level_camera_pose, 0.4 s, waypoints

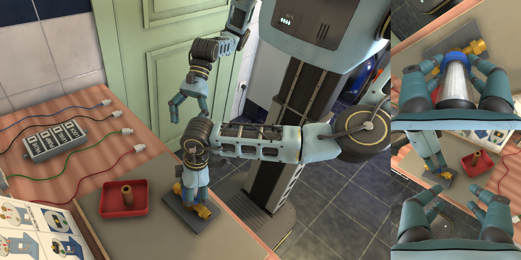R 3 497 568, -22 71 -66, -95 0 32, 46, tips 18 -31 131, 19 31 131, -19 31 131, -19 -31 131. L 30 606 395, -1 100 0, 23 0 -97, 38, tips 20 26 130, 19 -28 131, -19 -27 131, -19 26 130. Base. Camera 688, 4 68 73, 100 -7 0
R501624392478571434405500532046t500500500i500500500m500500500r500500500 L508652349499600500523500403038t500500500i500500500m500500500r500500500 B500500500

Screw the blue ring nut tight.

L508652349500600501490501401023t499472489i500542478m500542478r500459479
